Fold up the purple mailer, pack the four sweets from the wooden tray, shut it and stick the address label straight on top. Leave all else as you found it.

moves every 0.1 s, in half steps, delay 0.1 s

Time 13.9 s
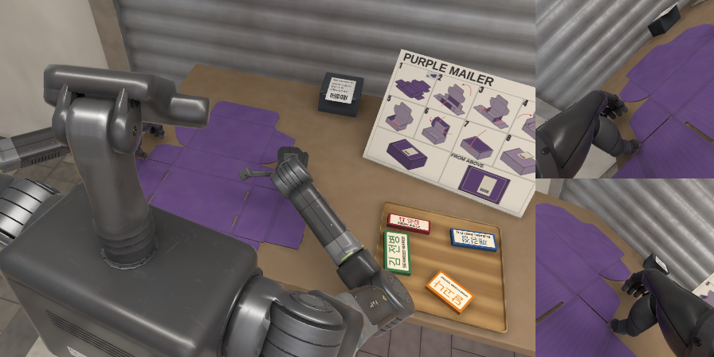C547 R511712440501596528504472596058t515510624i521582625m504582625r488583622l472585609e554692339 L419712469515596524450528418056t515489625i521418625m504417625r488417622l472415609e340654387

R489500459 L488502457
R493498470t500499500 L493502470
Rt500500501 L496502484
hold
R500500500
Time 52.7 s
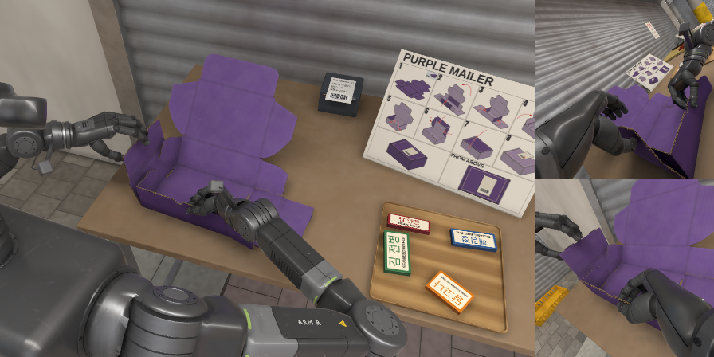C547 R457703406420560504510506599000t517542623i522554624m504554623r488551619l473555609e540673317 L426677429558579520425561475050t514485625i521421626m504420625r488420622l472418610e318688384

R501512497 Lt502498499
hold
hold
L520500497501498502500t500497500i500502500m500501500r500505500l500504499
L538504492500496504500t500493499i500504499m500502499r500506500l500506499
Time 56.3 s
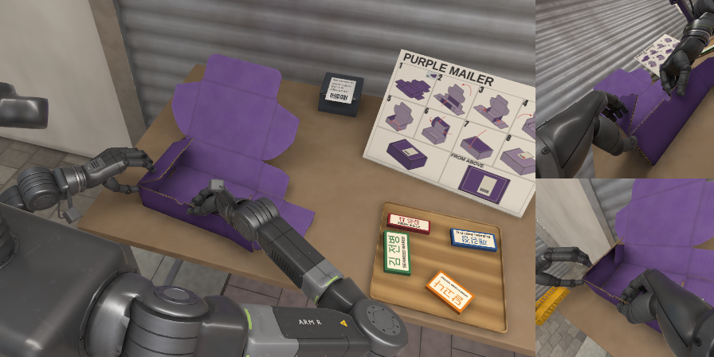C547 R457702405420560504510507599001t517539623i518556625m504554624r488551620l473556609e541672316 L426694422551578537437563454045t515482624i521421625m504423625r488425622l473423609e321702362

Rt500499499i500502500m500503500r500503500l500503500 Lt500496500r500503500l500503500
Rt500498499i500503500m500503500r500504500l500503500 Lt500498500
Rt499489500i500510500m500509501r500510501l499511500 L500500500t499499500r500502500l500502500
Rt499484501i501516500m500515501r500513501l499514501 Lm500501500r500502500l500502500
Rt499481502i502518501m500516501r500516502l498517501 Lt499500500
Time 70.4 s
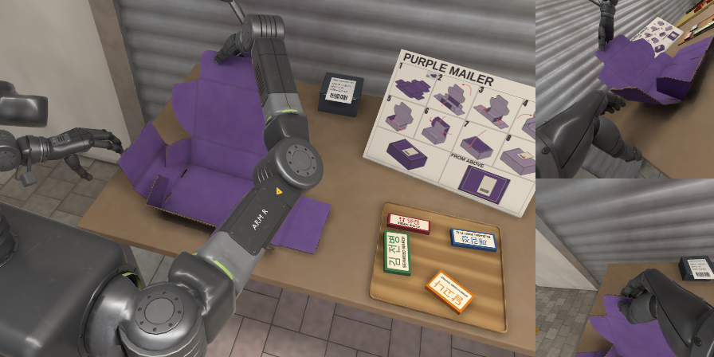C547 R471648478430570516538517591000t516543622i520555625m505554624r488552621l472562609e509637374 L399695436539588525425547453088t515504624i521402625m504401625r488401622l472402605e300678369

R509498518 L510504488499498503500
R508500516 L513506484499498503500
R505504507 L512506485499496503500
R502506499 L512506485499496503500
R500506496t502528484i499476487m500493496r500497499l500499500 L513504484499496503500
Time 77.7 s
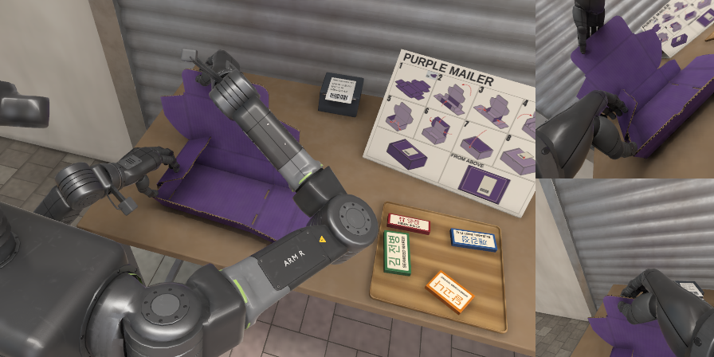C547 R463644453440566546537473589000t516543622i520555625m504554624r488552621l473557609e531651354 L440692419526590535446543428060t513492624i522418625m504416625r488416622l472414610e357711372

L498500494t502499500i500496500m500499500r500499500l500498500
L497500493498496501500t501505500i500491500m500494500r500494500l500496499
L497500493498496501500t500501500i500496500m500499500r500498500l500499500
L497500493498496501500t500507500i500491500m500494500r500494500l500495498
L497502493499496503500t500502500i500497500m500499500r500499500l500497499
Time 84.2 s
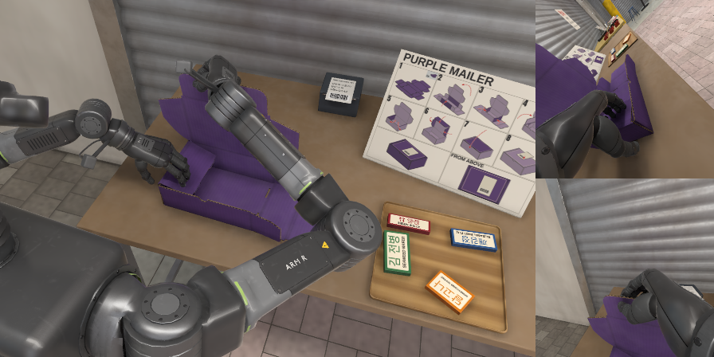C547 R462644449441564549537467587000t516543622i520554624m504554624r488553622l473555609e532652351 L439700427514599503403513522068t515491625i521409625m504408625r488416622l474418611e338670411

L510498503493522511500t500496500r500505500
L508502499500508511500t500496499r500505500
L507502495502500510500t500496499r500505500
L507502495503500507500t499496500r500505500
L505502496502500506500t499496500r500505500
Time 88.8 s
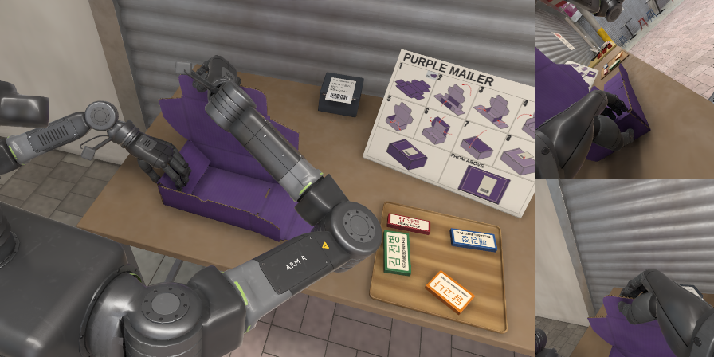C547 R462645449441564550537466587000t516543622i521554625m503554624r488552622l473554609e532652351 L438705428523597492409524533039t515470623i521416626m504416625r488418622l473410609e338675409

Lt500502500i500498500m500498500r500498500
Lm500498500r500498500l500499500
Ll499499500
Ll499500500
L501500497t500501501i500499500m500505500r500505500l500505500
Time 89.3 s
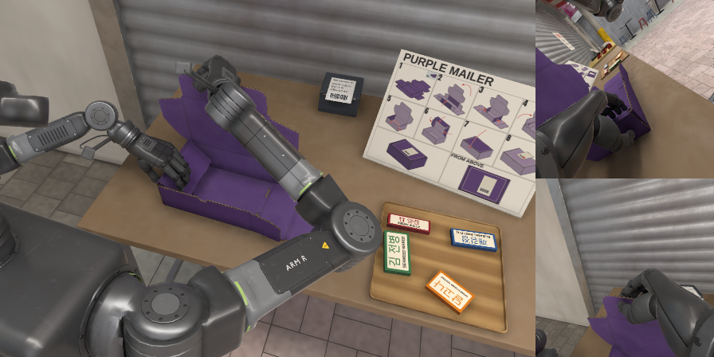C547 R462645449441564550537466587000t516543622i521554625m503554624r488552622l473554609e532652351 L438705428523597492409524533044t515472623i521413626m504413625r488416622l472410609e338675409

L503502497
L505502496i500499500m499500500r499500500l500504500
Lt500499500m500498500r500498500l500505500
L501500497i500499500l500505500
Ll500505500
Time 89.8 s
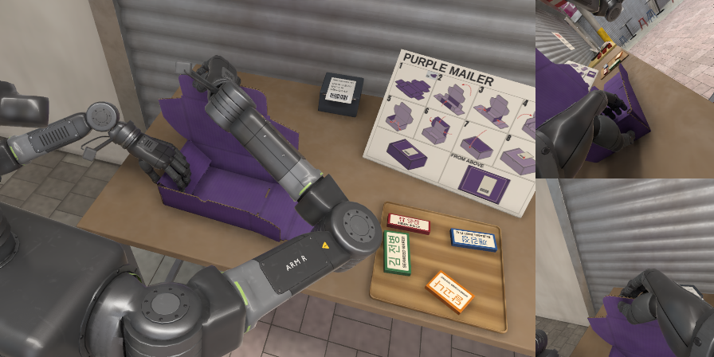C547 R462645449441564550537466587000t516543622i521554625m503554624r488552622l473554609e532652351 L439706428523597493409524533045t515473624i521412626m504414625r487417622l473420609e339675409

Lt500503500l500499500
Lt500496499i500503500m500502500r500501500l500495500
hold
hold
Lm500502500r500501500
hold
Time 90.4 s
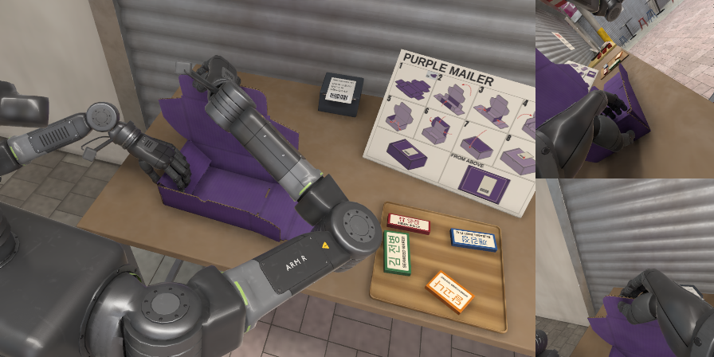C547 R462645449441564550537466587000t516543622i521554625m503554624r488552622l473554609e532652351 L439706428523597492409524533043t515472624i521414626m504415625r487417622l473416609e339675409

Ll500501500
Lr500501500
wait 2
L503498497502498512500
L505498496507498525500
L507500495510500533500t501496499i500502500m500502500r500501500e533464531
L507502497510500533500
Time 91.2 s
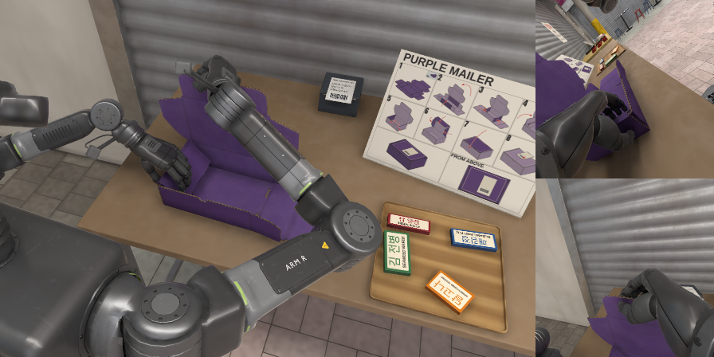C547 R462645449441564550537466587000t516543622i521554625m503554624r488552622l473554609e532652351 L439706428510599496406511533042t515472624i521415626m504416625r487418622l473417609e342671412

L507502497513500534500t501494499i500502500r500501500
L507500495513500534500t501493499i500502500m500502500r500501500
L507502495513500534500t501492498i500503500l500501500
L505502496512500532500t501491498i500504500m500503500r500502500
L505502496512500532500t500490498i500505500m500504500l500502500
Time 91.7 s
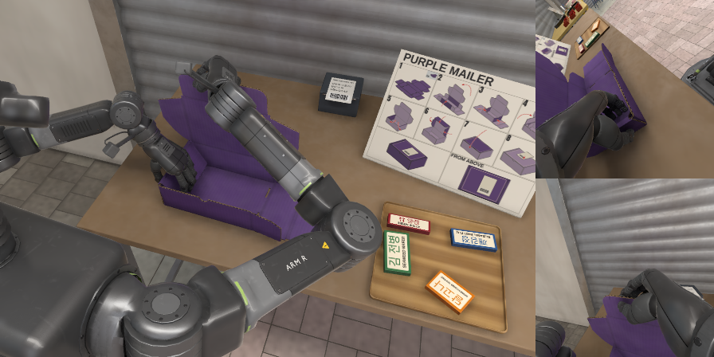C547 R462645449441564550536466587000t516543622i521554625m503554624r488553622l473554609e532652351 L439707428482598506407481533036t516468623i521418626m504418625r487419622l473417609e353664417

L505502496511500530500t500490497r500502500
L505500496508500521500t500489496i500505499m500504499r500502500l500502500
L503500497504500511500t501488496i500506499m500505499r500502500l500503500
Lt500488496i500506499r500502500
Lt500487497i500506500m500504500r500503500
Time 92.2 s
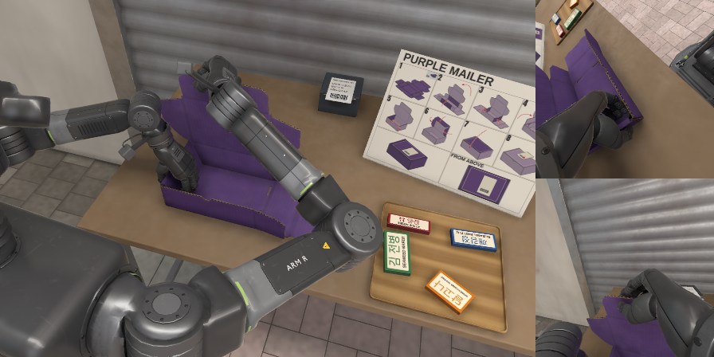C547 R462645449441564549536466587000t516542622i521554624m503554624r488553622l472554609e533652351 L439708428466594511412465531027t516464622i521422625m504422624r488422622l473421609e360661419

Lt501486496i500506500
L501498497501502502500t501485495i500507499m500505499r500503500l500501500
Lt501483494i500509499m500507499r500503499l500502500
Lt501482493r500503499
Lt501481493i499509499r500503500
Lt501479491i499510498m500508498l500501500
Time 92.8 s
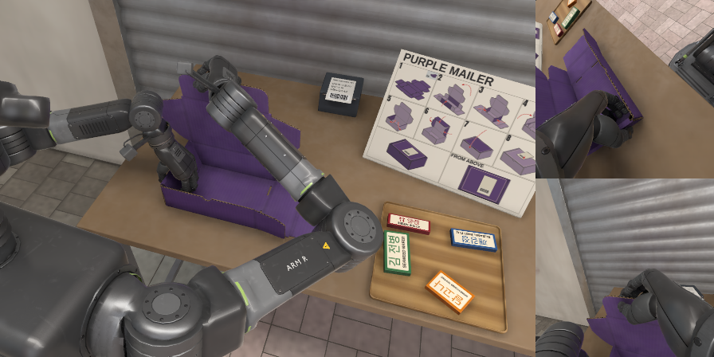C547 R462645449441564549536466587000t516542622i521554624m503554624r488553622l472554609e533652351 L440707428466593512412464531026t516464623i521423625m504422625r487427621l473423609e360661419

Lt501478491i500511498
L499500498500500500500t502477490
hold
Lt502475489i500512498m501509498
hold
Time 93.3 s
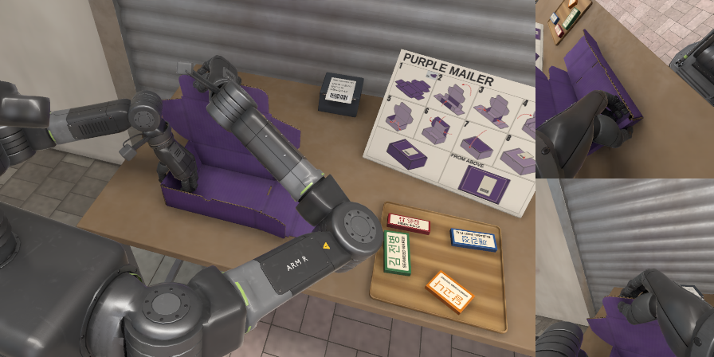C547 R462645449441564549536466587000t516542622i521554624m503554624r488553622l472554609e533652351 L440707428466593511412464531025t516463623i521424625m504423625r487427622l473424609e360661419

Lt502474488i499513498
Lt502473488i499513498m500509498r500502499l500501500
Lt502472487i499514497m500509498r500503499
Lt502472486i500514497m500510498r500504499
Lt503472486i500515497l500501500
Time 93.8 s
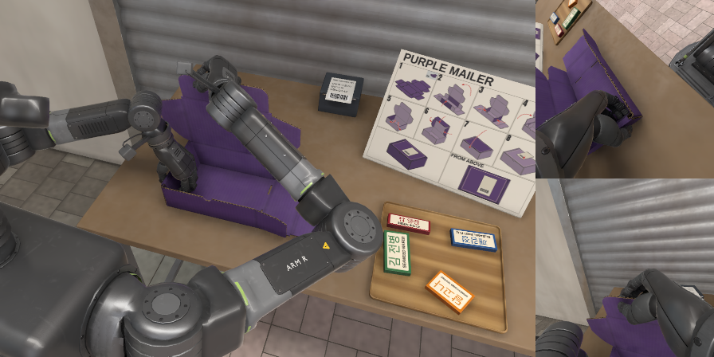C547 R462645449441564549536466587000t515542622i521553624m503554624r488553622l472555609e533652351 L439707428466593511412464531018t515459622i520426625m504426625r487429621l472425609e360661419

Lt503472486i500515497m500510498r500504500l500502500
Lt503473486i500515496m500509497r500504500
R498500501 L503498497t503473486i500515496m500508497l500502500
Lt503473486i500515496m501508498l500502500
Lt503474485i499515496l500502500
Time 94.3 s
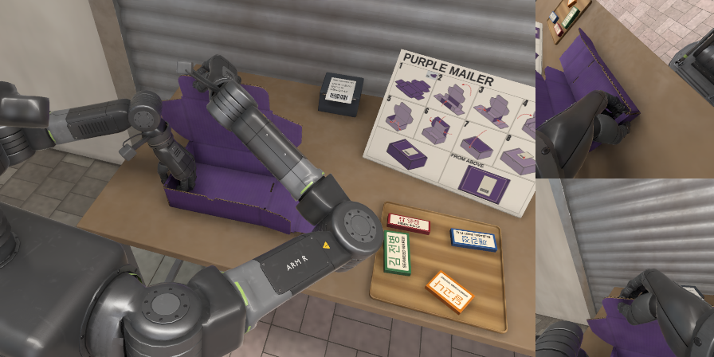C547 R462644449441564548535466587000t515541622i521553624m503553624r488553622l472555609e533652351 L439707428466593511412464531006t516453621i521431624m504432624r487434621l472428609e360661419

Rt502525488i498478488m501495498l501498499 Lt503473485i499516496m500508498r500503500l500502500
Rt501512495i499490495m501498499r500499499l500499500 Lr501504499l500502500
R499500503t500499500i500501500m500501500r500501500l500501500 Lt503472484i500516495m500509497
Rr500501500 Li500517495r500503499l500502500
R499500503t500499500i500502500m499502500r500502500l500502500 Lt503471483
R497500503t500499500i500502500m500503500r500503500l500503500 L499498498497500491500
R497500503501502502500t500498500i500504500m500504500r500504500l500503500 L497498499492500478500
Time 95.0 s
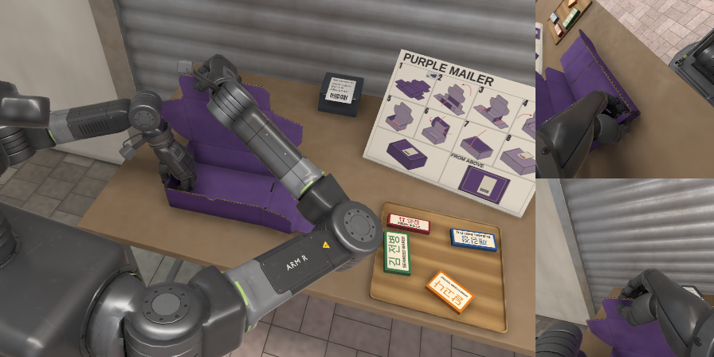C547 R462644450441564549536466587004t515537623i521555624m503556624r488555622l472557609e532652351 L440707428468594511411466531006t515453621i521432625m504432624r487435621l472431609e359662419

R497498503t500490501i500511501m500510501r500509499l500512500 L494496500489500470500
Rt500482500i500516501m500515501r500513500l500518500 L494494500487500466500t503473484i499518494m501509497r501504499
R498496501t500483500i500514501m500514501l501518499 L492494501489500466500
R501496502t500491500r500511500l501514499 L492494501489500466500t502475486i500520493m500511496
Rt500498500i500504500m501504500l502511498 L492496501488500468500
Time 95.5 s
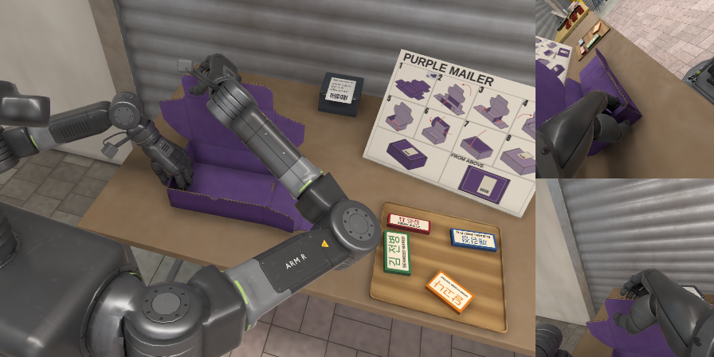C547 R462644451441564549536467587040t515518624i521573625m503573625r488571622l473579609e532652352 L439707428495600501406495534003t516450620i521431625m504432625r488434621l472431609e347668415

Rt500501501l502506499 L493496503487498466500t502477487r500506498
L493496503487498466500
Rl502500500 L490496502489498466500
Rl501498500 L494496500493500475500t501479488
Rl500497500
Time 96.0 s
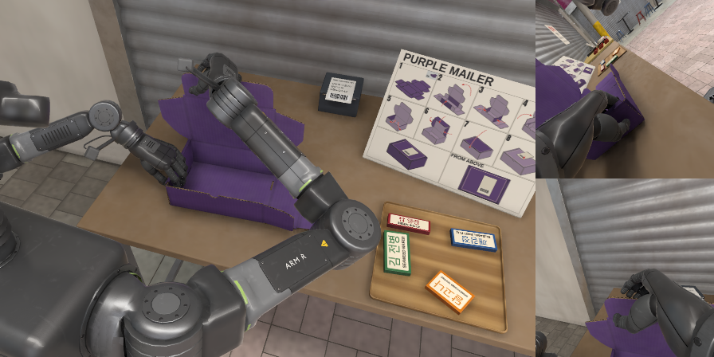C547 R462644451441564549536466587040t515519625i521574625m504574625r488575621l475585608e532652352 L438707428521597492408523532002t516449620i522431625m504432625r487433621l472431609e338675409

L500496500499500496500
Rl499498501 Lt501480489m501512495r501508497l500501500
Rl499498501
Rl500497501
Rl500495501 Lt500481489l501503500
Rl499495501 L501498497501500502500
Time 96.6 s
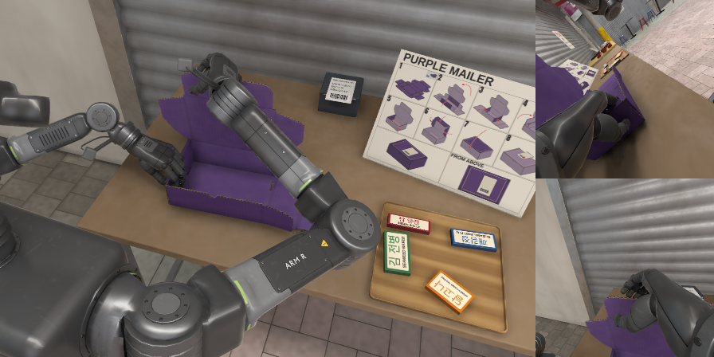C547 R462644451441564549536466587040t515519625i521574625m504574625r488575621l474580609e532652352 L438707428522597492408524532002t516449620i522431625m504432625r488433621l472431609e339675409

Rl499496500 L503500497503500514500e514482514
L505502496505500526500t500481490i498520493l500501500
L506502498508498533500
Rl499500500 L506504498508498533500l500499500
L506504498508500533500
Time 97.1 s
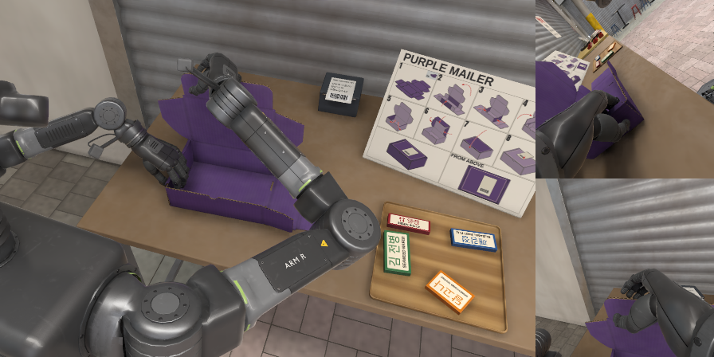C547 R462644451441564549536466587040t515519625i521574625m504574625r488575621l473575609e532652352 L439708428504600496406505533003t515450621i520432625m504433625r488435621l473433609e345669413

Rl500501500 L505506496508500533500
L505508496509500535500t501476488r500505498l500502500
Rl500501500 L505512496509500535500
Rl500501501 L503516497508500538500t502474486
L501518497508500538500t502472484i500517495m501509497
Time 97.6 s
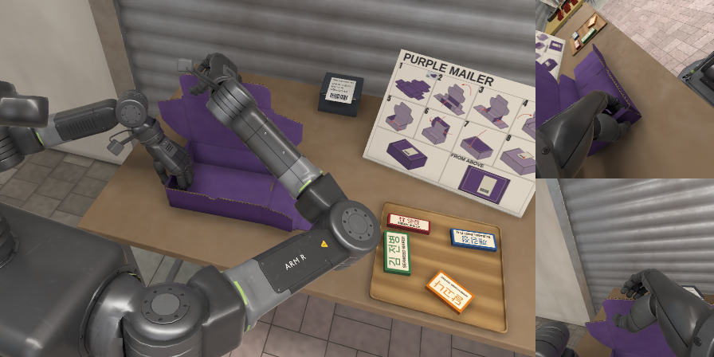C547 R462644451441564549536466587040t515519625i521574625m504574625r488575621l472576609e532652352 L439708428477597503408477533004t515453623i520434624m504435623r488437619l473434609e357663418

Rl500501500 L499522498508500538500
L497524499508500533500
L493524498505500524500t505464477m500507498r500500501
L491522499
hold
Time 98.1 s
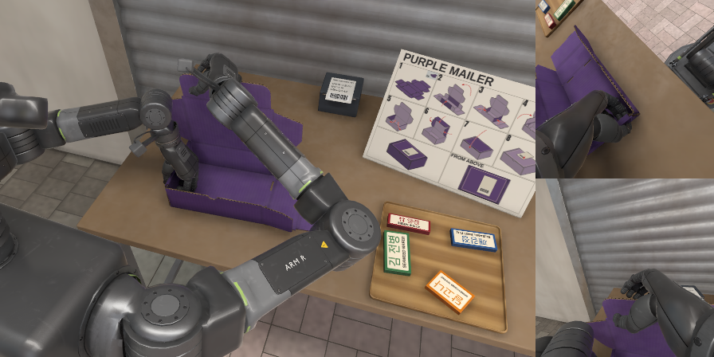C547 R462644451441564549536466587040t515519625i521574625m504574625r488575621l472577609e532652352 L440708428458590507415458531006t516455623i521434624m505434623r488438619l473434609e366660420

hold
L493522498503500518500
L493522498505500524500
Rl501499500 L495522498505500526500
L495522498506500528500
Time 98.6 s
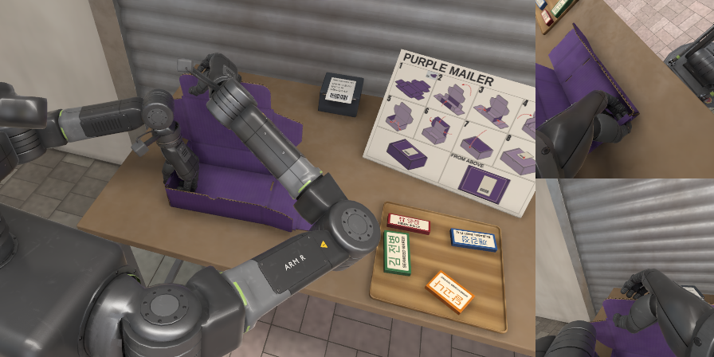C547 R462644451441564549536466587040t515519625i521574625m504574625r488575621l472577609e532652352 L440708428455589507416455530007t516455623i521433624m504433623r488437620l473434609e368659420

Lt504465479
hold
hold
L495510498
L493500498503502518500
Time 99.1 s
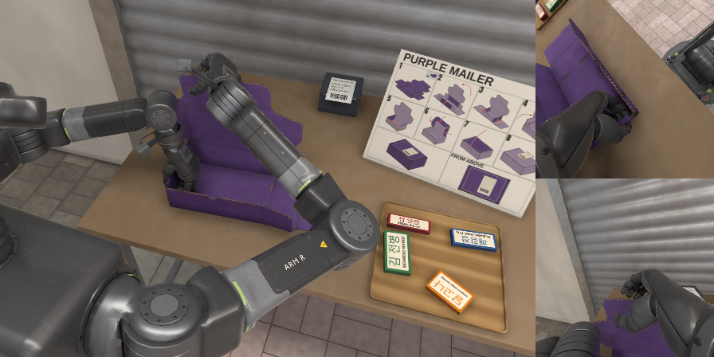C547 R462644451441564549536466587040t515519625i521574625m504574625r488575621l473577609e532652352 L440708428453588508417453530008t517455622i521432624m504432623r488436620l473434609e369659420

Rl499500500 L493498498500502506500
L490498497497500491500e475500501
L489500498494500479500
L489500498492500473500
L491498499492500467500t504468480i500519494m500511497r501504499
